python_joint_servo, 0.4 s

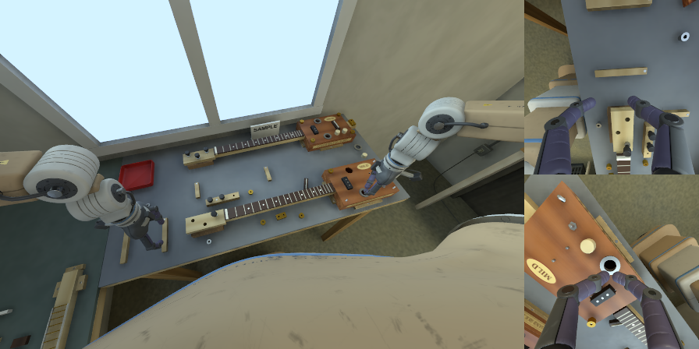R joints 88 74 -116 109 -63 -10 -17, 277 -461 89, 0 0 -100, -77 64 0, 3, tips 0 -11 146, 0 9 146. L joints 88 37 -114 120 -68 -13 -10, 296 249 102, 0 0 -100, 100 0 0, 47, tips 0 32 146, 0 -32 146. Torso joints 651. Base. Head -14 57. Camera 84 -20 647, 52 -13 -84, -25 -97 0
right.servo_j([1.530, 1.297, -2.018, 1.906, -1.107, -0.169, -0.299])
right.gripper.move(0.003)
right.move_thumb(0.000, -0.011, 0.146)
right.move_index(0.000, 0.009, 0.146)
left.servo_j([1.543, 0.641, -1.997, 2.088, -1.187, -0.236, -0.166])
left.gripper.move(0.047)
left.move_thumb(0.000, 0.032, 0.146)
left.move_index(0.000, -0.032, 0.146)
torso.move(0.651)
base.move(0.000, 0.000, 0.000)
head.move(-0.250, 1.000)

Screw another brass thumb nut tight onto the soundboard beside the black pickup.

right.servo_j([1.573, 1.089, -2.051, 2.116, -1.149, -0.244, -0.336])
right.gripper.move(0.031)
right.move_thumb(0.000, -0.024, 0.146)
right.move_index(0.000, 0.023, 0.146)
left.servo_j([1.545, 0.641, -1.996, 2.090, -1.188, -0.234, -0.164])
left.move_thumb(0.000, 0.032, 0.145)
torso.move(0.650)
head.move(-0.249, 1.000)
